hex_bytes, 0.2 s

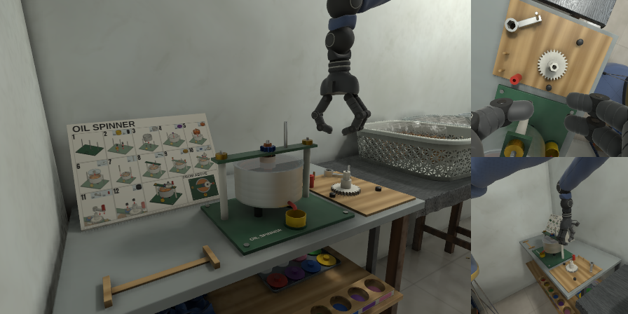R 305 150 812, 3 100 -3, 67 -5 -74, 38, tips 0 -31 159, 15 29 160, -15 30 160. Base. Camera 353, -1 25 97, 100 4 0

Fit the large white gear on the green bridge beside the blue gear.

92A8649CF800800800C01800800800800800800800800800800800800
